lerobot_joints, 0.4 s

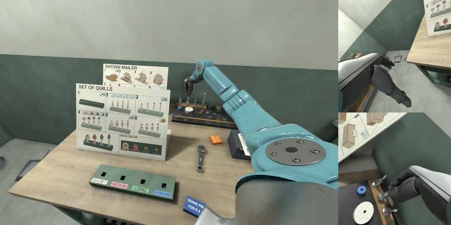R joints 64 60 -20 52 52 -68 0, 569 -663 929, 0 0 -100, 91 -42 0, 0, tips 16 39 124, 24 51 125, 6 57 125. L joints 63 41 -30 122 46 -108 45, 516 235 1001, 0 0 -100, -100 0 0, 96, tips 15 12 123, 21 -106 124, 4 -106 125. Torso joints 243. Base. Head -46 36. Camera 156 -63 1312, 56 -58 -59, -72 -70 0
{"right_j1.pos": 63.8, "right_j2.pos": 60.0, "right_j3.pos": -19.7, "right_j4.pos": 51.5, "right_j5.pos": 52.1, "right_j6.pos": -68.3, "right_j7.pos": 0.0, "right_grip.pos": 0, "right_thumb_x.pos": 15.5, "right_thumb_y.pos": 38.6, "right_thumb_z.pos": 123.6, "right_index_x.pos": 24.1, "right_index_y.pos": 50.6, "right_index_z.pos": 124.7, "right_middle_x.pos": 6.3, "right_middle_y.pos": 57.1, "right_middle_z.pos": 125.5, "left_j1.pos": 63.1, "left_j2.pos": 41.0, "left_j3.pos": -30.1, "left_j4.pos": 122.3, "left_j5.pos": 45.9, "left_j6.pos": -108.4, "left_j7.pos": 45.1, "left_grip.pos": 100, "left_thumb_x.pos": 15.2, "left_thumb_y.pos": 12.0, "left_thumb_z.pos": 123.1, "left_index_x.pos": 21.2, "left_index_y.pos": -105.7, "left_index_z.pos": 124.2, "left_middle_x.pos": 4.1, "left_middle_y.pos": -106.2, "left_middle_z.pos": 125.3, "t1.pos": 242.7, "forward.pos": 0.0, "left.pos": 0.0, "turn_left.pos": 0.0, "pan.pos": -45.8, "tilt.pos": 36.4}

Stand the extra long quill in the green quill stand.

{"right_j1.pos": 52.2, "right_j2.pos": 68.9, "right_j3.pos": -11.2, "right_j4.pos": 66.6, "right_j5.pos": 72.6, "right_j6.pos": -76.3, "right_j7.pos": -18.0, "right_grip.pos": 0, "right_thumb_x.pos": 17.0, "right_thumb_y.pos": 52.2, "right_thumb_z.pos": 118.2, "right_index_x.pos": 22.3, "right_index_y.pos": 45.8, "right_index_z.pos": 122.6, "right_middle_x.pos": 5.3, "right_middle_y.pos": 47.1, "right_middle_z.pos": 120.5, "left_j1.pos": 63.1, "left_j2.pos": 41.0, "left_j3.pos": -30.1, "left_j4.pos": 122.3, "left_j5.pos": 45.9, "left_j6.pos": -108.3, "left_j7.pos": 45.1, "left_grip.pos": 100, "left_thumb_x.pos": 15.2, "left_thumb_y.pos": 12.0, "left_thumb_z.pos": 123.1, "left_index_x.pos": 21.2, "left_index_y.pos": -105.7, "left_index_z.pos": 124.2, "left_middle_x.pos": 4.1, "left_middle_y.pos": -106.2, "left_middle_z.pos": 125.3, "t1.pos": 242.8, "forward.pos": 0.0, "left.pos": 0.0, "turn_left.pos": 0.0, "pan.pos": -45.6, "tilt.pos": 36.4}
